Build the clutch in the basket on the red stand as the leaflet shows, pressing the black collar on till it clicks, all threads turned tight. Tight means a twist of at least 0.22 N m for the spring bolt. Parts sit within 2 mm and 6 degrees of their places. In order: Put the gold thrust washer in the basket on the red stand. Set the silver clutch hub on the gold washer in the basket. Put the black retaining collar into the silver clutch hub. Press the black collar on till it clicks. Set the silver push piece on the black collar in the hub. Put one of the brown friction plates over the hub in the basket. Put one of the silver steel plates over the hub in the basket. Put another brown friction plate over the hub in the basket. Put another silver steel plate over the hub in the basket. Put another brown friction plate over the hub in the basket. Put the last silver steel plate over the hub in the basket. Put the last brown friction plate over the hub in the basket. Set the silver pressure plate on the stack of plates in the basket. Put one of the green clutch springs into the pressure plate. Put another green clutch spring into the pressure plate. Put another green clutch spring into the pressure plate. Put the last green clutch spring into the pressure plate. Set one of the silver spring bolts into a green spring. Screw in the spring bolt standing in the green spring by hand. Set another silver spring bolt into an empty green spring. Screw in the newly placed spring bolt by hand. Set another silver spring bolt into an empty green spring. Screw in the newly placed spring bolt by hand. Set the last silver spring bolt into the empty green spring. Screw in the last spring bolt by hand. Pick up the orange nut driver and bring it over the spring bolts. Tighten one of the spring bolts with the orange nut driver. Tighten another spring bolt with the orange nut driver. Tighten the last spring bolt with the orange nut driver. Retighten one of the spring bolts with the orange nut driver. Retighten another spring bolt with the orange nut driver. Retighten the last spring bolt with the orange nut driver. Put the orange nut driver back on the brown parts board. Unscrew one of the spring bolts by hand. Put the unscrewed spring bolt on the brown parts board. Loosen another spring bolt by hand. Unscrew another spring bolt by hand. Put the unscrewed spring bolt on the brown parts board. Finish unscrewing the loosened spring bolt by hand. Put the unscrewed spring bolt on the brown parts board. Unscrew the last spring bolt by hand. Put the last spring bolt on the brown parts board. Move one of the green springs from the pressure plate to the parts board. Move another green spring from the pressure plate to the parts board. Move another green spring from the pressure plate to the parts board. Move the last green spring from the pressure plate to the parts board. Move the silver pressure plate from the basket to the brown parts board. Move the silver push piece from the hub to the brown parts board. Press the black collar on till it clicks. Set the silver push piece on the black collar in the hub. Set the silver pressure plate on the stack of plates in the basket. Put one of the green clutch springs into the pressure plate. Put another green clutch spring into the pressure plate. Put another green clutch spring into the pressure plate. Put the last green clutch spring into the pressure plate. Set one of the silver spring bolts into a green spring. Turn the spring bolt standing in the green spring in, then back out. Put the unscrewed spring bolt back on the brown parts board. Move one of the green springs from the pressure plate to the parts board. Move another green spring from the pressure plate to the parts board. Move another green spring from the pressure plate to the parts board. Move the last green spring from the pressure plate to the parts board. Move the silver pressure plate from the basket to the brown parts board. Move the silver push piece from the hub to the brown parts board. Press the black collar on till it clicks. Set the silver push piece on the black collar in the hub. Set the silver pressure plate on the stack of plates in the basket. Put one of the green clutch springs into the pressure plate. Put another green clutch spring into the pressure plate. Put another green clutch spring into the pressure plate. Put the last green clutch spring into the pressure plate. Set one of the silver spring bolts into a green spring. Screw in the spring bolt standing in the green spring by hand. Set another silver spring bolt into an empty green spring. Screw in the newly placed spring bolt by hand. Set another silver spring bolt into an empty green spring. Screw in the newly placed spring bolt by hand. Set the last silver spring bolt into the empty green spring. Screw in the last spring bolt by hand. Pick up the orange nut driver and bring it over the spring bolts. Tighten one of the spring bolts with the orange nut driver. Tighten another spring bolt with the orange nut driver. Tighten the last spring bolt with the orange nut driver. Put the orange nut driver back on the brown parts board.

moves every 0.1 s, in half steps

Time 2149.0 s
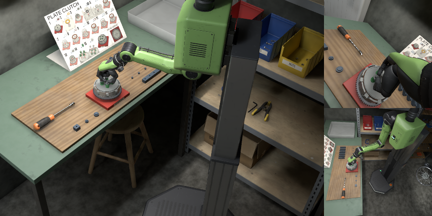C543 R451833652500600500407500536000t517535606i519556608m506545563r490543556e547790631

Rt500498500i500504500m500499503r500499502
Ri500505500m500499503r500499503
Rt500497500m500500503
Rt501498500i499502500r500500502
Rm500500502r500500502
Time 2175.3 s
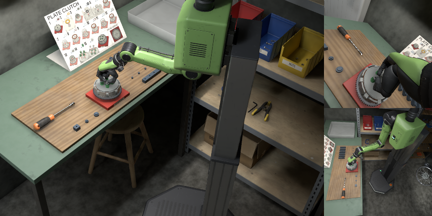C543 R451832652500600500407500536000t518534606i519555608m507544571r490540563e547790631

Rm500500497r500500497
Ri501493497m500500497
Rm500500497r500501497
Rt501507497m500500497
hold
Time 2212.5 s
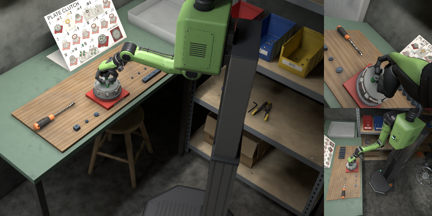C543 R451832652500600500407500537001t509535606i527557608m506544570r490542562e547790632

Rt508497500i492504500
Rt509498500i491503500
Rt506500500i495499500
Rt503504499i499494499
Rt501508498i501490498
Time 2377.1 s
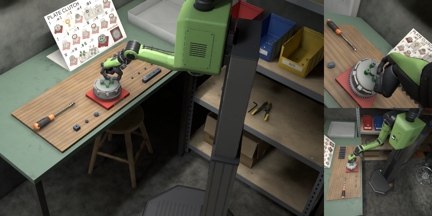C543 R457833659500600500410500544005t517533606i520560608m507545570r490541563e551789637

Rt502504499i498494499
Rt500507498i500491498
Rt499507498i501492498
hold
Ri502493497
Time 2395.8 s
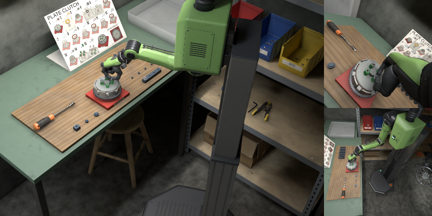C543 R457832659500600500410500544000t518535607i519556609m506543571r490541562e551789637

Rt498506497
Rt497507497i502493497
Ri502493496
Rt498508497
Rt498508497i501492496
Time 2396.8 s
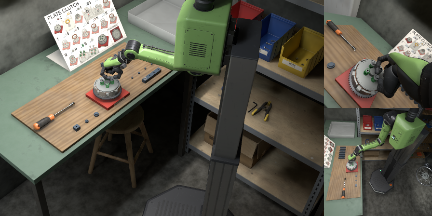C543 R457833659500600500410500544000t508536607i528556608m506543571r490541562e551789637

Rt505497500i496505501
Rt509497499i492504500
Rt509498500i492503500
Rt505500499i495499499
Rt502504499i499494498
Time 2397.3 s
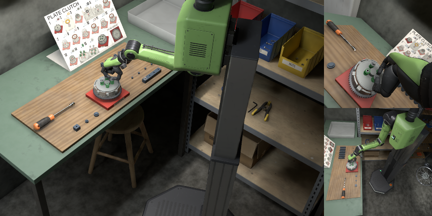C543 R457833659500600500410500544003t519533606i518560608m506543571r490541562e551789637

Rt501507498i501491498
Rt499507499i501491498
hold
Rt498506498
Rt498507497i502494497
Rt498507497i503493497
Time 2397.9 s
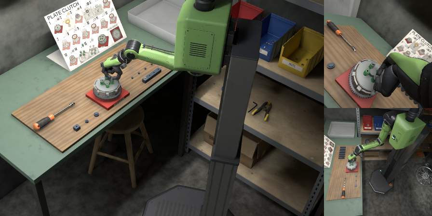C543 R456832659500600500410500544000t517535607i519556609m506543571r490541562e551789637

Rt498507497
Rt498508497
Rt498508497i500492497
hold
Rt497502499i503498499
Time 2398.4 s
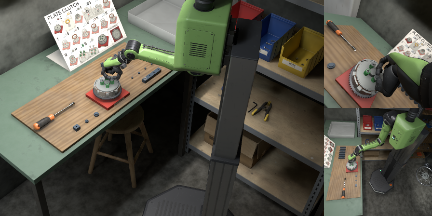C543 R457832658500600500410500544000t513536607i523554610m506543571r490541562e551789637

Rt496500499i504501499
Rt495498499i504503499
Rt498497500i502504500
Rt503497500i498504500
Rt507497500i493504500
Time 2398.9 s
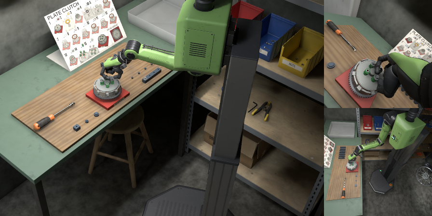C543 R457833659500600500410500544001t509535607i527558609m506543571r490541562e551789637

Rt509498500i491503500
Ri494500499
Rt504502499i498496499
Rt501506498i500492498
Rt501508498i501491498
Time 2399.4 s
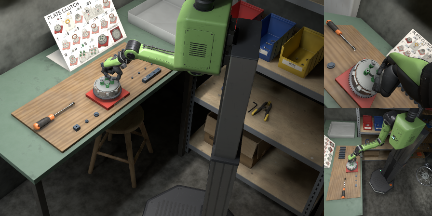C543 R457833659500600500410500544000t519535606i519557608m506543571r490541562e551789637

Rt499506498
hold
Rt498506497
Rt497507497i502493496
hold
Rt498508497i503493497
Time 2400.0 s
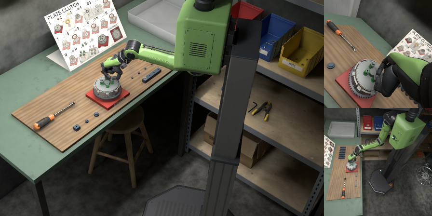C543 R457832659500600500410500544000t516535607i520556609m506543571r490541562e551789637

Rt498508497i502492497
hold
Rt499508497
Rt496500499i502500499
Rt494498499i503502499
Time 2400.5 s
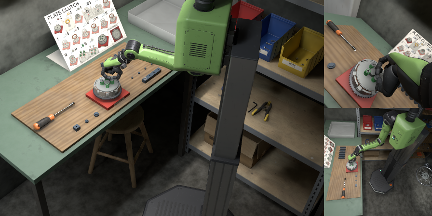C543 R457833658500600500410500544000t512537607i525554609m506543571r490541562e551789637

Ri504503499
Rt501497500i500504500
Rt506497500i495505500
Rt510497500i492504500
Rt508499500i492502500
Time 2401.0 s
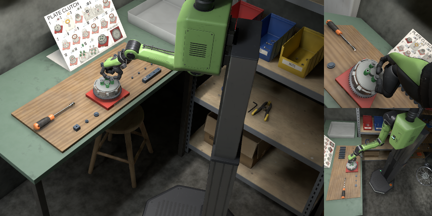C543 R457833659500600500410500544004t514533606i523560608m506543571r490541562e551789637

Rt505501500i496498500
Rt502505499i499494499
Rt501507498i501491498
Rt499507498i501492497
hold
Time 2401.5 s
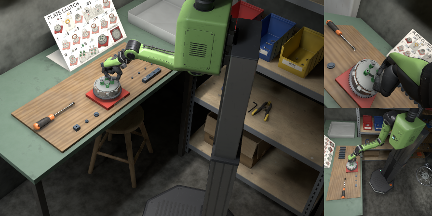C543 R457832659500600500410500544000t518535607i518556608m506543571r490541562e551789637

Rt498506498
Rt498506497i502493497
Rt498507497i503493497
Rt498507497
Rt498508497i502492497
Rt498508497
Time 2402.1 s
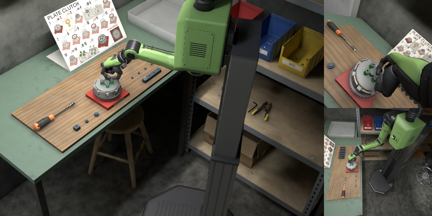C543 R457832659500600500410500544000t514536607i523555609m506543571r490541562e551789637

hold
Rt496501499i502499499
Rt495499499i504501499
Rt495498499i504503499
Rt498497500i501504500
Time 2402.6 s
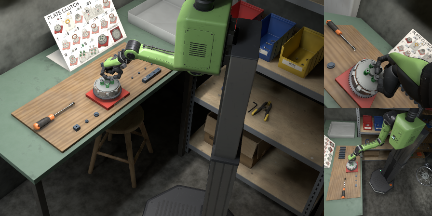C543 R457833659500600500410500544000t509536606i528556608m506543571r490541562e551789637

Rt504497500i497505500
Rt508497500i492504500
Rt509498500i491503500
Rt506500500i494499500
Rt503503499i498495499
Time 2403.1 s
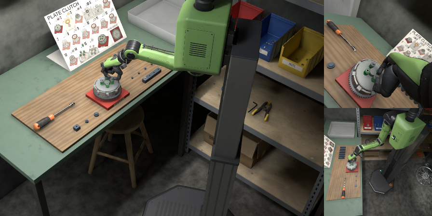C543 R457833659500600500410500544004t518533606i518560608m506543571r490541562e551789637

Rt501507498i501491498
Rt500508498i501491497
Rt499506499
Ri502493497
Rt498506497
Rt498507497
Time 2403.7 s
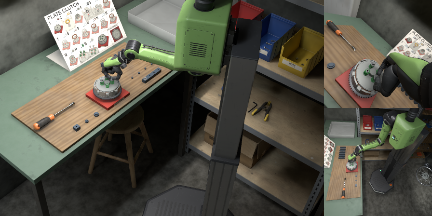C543 R457832659500600500410500544000t518535607i519556609m506543571r490541562e551789637

Rt497507497i502493497
hold
Rt498508497i502492497
hold
Rt499508497
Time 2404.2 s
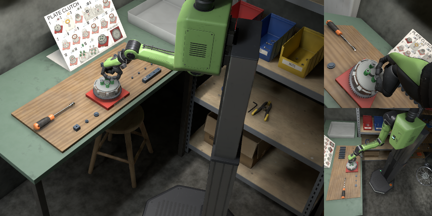C543 R457832658500600500410500544000t513536607i524554609m506543571r490541562e551789637

Rt495500499i502500499
Rt494498499i503503499
Rt497497499
Rt502497500i499505500
Rt507497500i494504500
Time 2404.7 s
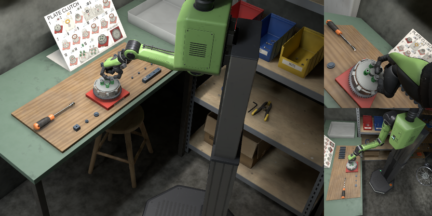C543 R457833659500600500410500544001t509535606i527557608m506543571r490541562e551789637

Rt509498500i491504500
Rt507499500i493501500
Rt504502499i497497499
Rt501505499i500493499
Rt501507498i501491498
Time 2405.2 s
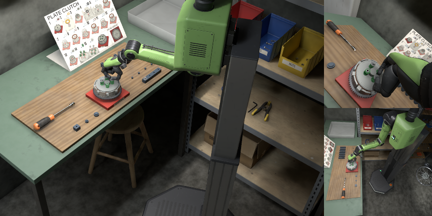C543 R457833659500600500410500544001t518535606i518557608m506543571r490541562e551789637

Rt499506499i501493498
Rt499506498
Ri502493497
Rt498506497
Rt498507497i503493497
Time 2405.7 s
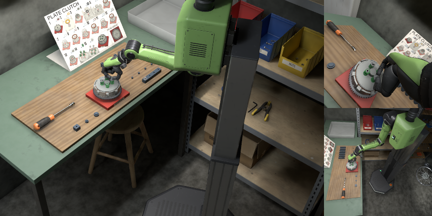C543 R457832659500600500410500544000t517535607i520556609m506543571r490541562e551789637

Rt497508497
Ri502493496
Rt499508497i500493496
hold
Rt497501500i502499500
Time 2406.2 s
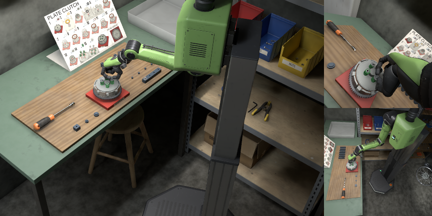C543 R457832659500600500410500544000t512537607i524554608m506543571r490541562e551789637

Rt495498500i503502500
Ri504503500
Rt500497500i501504500
Rt505497500i496504500
Rt509497499i492504500
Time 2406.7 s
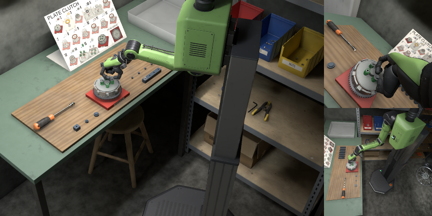C543 R457833659500600500410500544002t512534607i525559608m506543571r490541562e551789637

Rt509498500i492503500
Rt506500499i495499499
Rt502504499i498494498
Rt501507498i501491498
Rt499507498i502491498
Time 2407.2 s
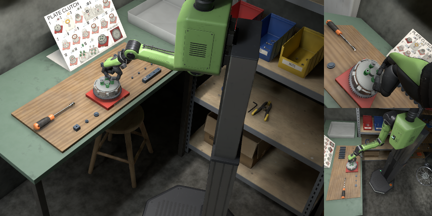C543 R457833659500600500410500544000t519535606i519556608m506543571r490541562e551789637

Ri501493498
Rt498506498
Ri502493496
Rt498507497
Rt497507497
Rt497508497i501493497
